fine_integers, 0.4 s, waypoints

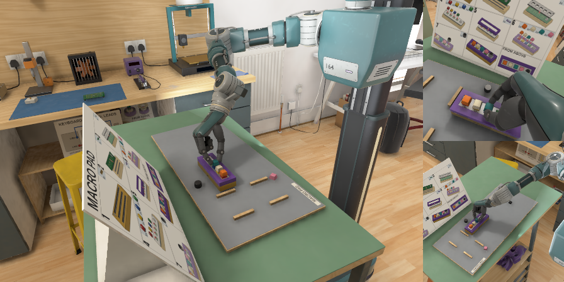R 569 25 67, 1 42 -91, 100 -1 1, 4, tips 16 32 124, 16 59 125, 7 44 67, -10 42 59, -22 40 54. Base. Camera 846 636 501, -36 -80 -49, -90 44 -6
56894,2539,6668,-19878,-19819,-4531,397,1580,3237,12417,1565,5902,12548,669,4366,6666,-980,4173,5930,-2164,4041,5366,0,0,0

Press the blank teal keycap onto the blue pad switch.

56894,2539,5468,-19733,-19842,-4503,0,1617,3661,12315,1621,5408,12349,658,4356,6800,-998,4053,6029,-2100,3997,5495,5,7,9
